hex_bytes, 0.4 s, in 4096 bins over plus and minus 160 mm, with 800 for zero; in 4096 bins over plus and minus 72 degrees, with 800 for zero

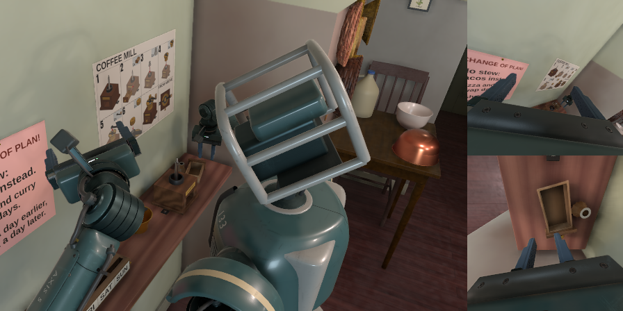R -20 825 1302, 1 99 10, -99 -1 14, 36. L -211 363 580, -44 7 89, 85 -29 44, 110. Base. Camera 901, 6 53 85, 99 -10 0

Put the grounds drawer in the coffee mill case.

8728658027FF8837E8DC7800800800800800800000800800800
